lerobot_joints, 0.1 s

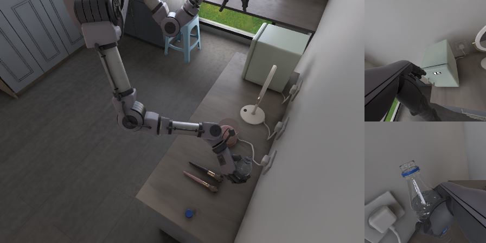R joints 4 26 78 143 51 -33, 530 -528 92, 82 -19 -54, -23 -97 0, 37, tips 15 17 124, 22 66 124, 5 72 125, -14 78 122, -34 75 109. L joints 34 -16 110 -16 -106 -6, 555 198 383, 0 0 -100, -100 0 0, 96, tips 15 12 123, 26 -105 124, 5 -106 125, -16 -106 122, -40 -102 103. Torso joints 589. Base. Camera 248 -839 930, 3 57 -82, 100 -5 0
{"right_j1.pos": 3.8, "right_j2.pos": 26.0, "right_j3.pos": 77.8, "right_j4.pos": 143.2, "right_j5.pos": 50.8, "right_j6.pos": -33.3, "right_grip.pos": 38, "right_thumb_x.pos": 15.3, "right_thumb_y.pos": 17.3, "right_thumb_z.pos": 123.8, "right_index_x.pos": 22.2, "right_index_y.pos": 66.3, "right_index_z.pos": 124.4, "right_middle_x.pos": 5.0, "right_middle_y.pos": 71.8, "right_middle_z.pos": 125.3, "right_ring_x.pos": -13.5, "right_ring_y.pos": 77.6, "right_ring_z.pos": 121.7, "right_little_x.pos": -33.9, "right_little_y.pos": 74.6, "right_little_z.pos": 109.3, "left_j1.pos": 33.5, "left_j2.pos": -15.8, "left_j3.pos": 110.5, "left_j4.pos": -16.5, "left_j5.pos": -106.2, "left_j6.pos": -5.7, "left_grip.pos": 100, "left_thumb_x.pos": 15.0, "left_thumb_y.pos": 12.0, "left_thumb_z.pos": 123.1, "left_index_x.pos": 25.9, "left_index_y.pos": -105.4, "left_index_z.pos": 124.4, "left_middle_x.pos": 5.0, "left_middle_y.pos": -106.2, "left_middle_z.pos": 125.3, "left_ring_x.pos": -16.1, "left_ring_y.pos": -106.3, "left_ring_z.pos": 121.7, "left_little_x.pos": -39.7, "left_little_y.pos": -102.0, "left_little_z.pos": 103.2, "t1.pos": 589.4, "forward.pos": 0.0, "left.pos": 0.0, "turn_left.pos": 0.0}

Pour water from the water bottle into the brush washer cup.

{"right_j1.pos": 2.3, "right_j2.pos": 27.5, "right_j3.pos": 82.0, "right_j4.pos": 145.8, "right_j5.pos": 53.3, "right_j6.pos": -35.0, "right_grip.pos": 23, "right_thumb_x.pos": 16.0, "right_thumb_y.pos": 32.2, "right_thumb_z.pos": 121.6, "right_index_x.pos": 22.2, "right_index_y.pos": 59.3, "right_index_z.pos": 122.6, "right_middle_x.pos": 5.0, "right_middle_y.pos": 65.2, "right_middle_z.pos": 123.4, "right_ring_x.pos": -13.8, "right_ring_y.pos": 76.5, "right_ring_z.pos": 120.8, "right_little_x.pos": -34.9, "right_little_y.pos": 72.8, "right_little_z.pos": 109.3, "left_j1.pos": 33.5, "left_j2.pos": -15.9, "left_j3.pos": 110.4, "left_j4.pos": -16.5, "left_j5.pos": -106.2, "left_j6.pos": -5.7, "left_grip.pos": 100, "left_thumb_x.pos": 15.0, "left_thumb_y.pos": 12.0, "left_thumb_z.pos": 123.1, "left_index_x.pos": 25.9, "left_index_y.pos": -105.4, "left_index_z.pos": 124.4, "left_middle_x.pos": 5.0, "left_middle_y.pos": -106.2, "left_middle_z.pos": 125.3, "left_ring_x.pos": -16.1, "left_ring_y.pos": -106.3, "left_ring_z.pos": 121.7, "left_little_x.pos": -39.7, "left_little_y.pos": -102.0, "left_little_z.pos": 103.2, "t1.pos": 589.5, "forward.pos": 0.0, "left.pos": -0.2, "turn_left.pos": 0.0}
